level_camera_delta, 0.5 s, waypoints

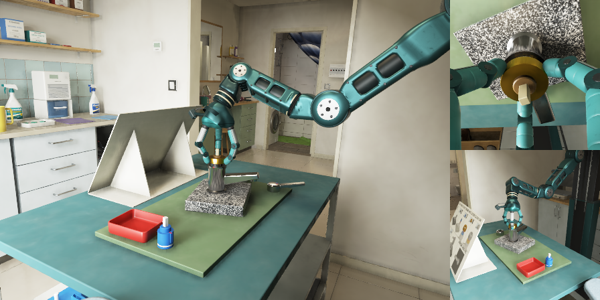R -14 228 889, 0 100 1, 88 0 48, 45, tips 0 -31 152, 26 15 152, -27 16 152. Camera 371, 1 22 97, 100 -4 0

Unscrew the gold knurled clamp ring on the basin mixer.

R500500500500390499501t500499500i501500500m499500500
